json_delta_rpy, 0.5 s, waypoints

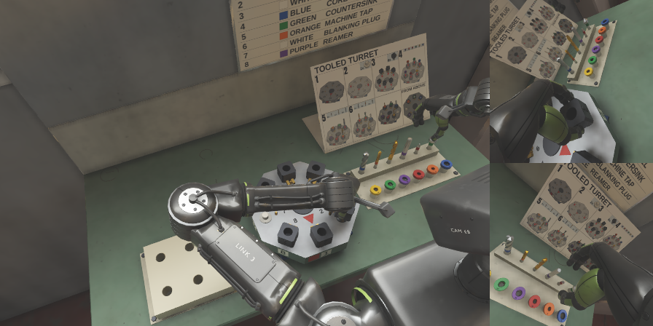R 433 -308 200, 0 0 -100, 100 0 0, 48, tips 15 15 124, 24 78 125, 6 78 125, -10 40 66, -22 39 59. L 337 -4 132, 0 1 -100, -70 72 0, 40, tips 16 -18 124, 24 -74 126, 6 -74 125, -10 -43 56, -22 -41 51. Base. Camera -42 339 929, 61 -15 -78, -34 -93 -10

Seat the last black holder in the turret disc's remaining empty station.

{"right": {"position": {"x": -0.1, "y": 0.4, "z": 0.1}, "rotation": {"roll": -0.1, "pitch": 0.0, "yaw": 0.0}, "thumb": {"thumb_x": 0.1, "thumb_y": -0.2, "thumb_z": 0.0}, "index": {"index_x": 0.0, "index_y": 0.3, "index_z": -0.3}, "middle": {"middle_x": 0.0, "middle_y": 0.2, "middle_z": 0.0}, "ring": {"ring_x": 0.0, "ring_y": 0.0, "ring_z": 0.1}, "little": {"little_x": 0.8, "little_y": -0.4, "little_z": 0.1}}, "left": {"position": {"x": -0.3, "y": 0.5, "z": -28.1}, "grip": 0.27, "thumb": {"thumb_x": 1.7, "thumb_y": -28.7, "thumb_z": -8.1}, "index": {"index_x": -2.0, "index_y": 14.3, "index_z": -3.5}, "middle": {"middle_x": -0.1, "middle_y": 13.4, "middle_z": -4.2}, "ring": {"ring_x": -0.3, "ring_y": 0.6, "ring_z": 0.1}, "little": {"little_x": 0.4, "little_y": 0.0, "little_z": 0.0}}}
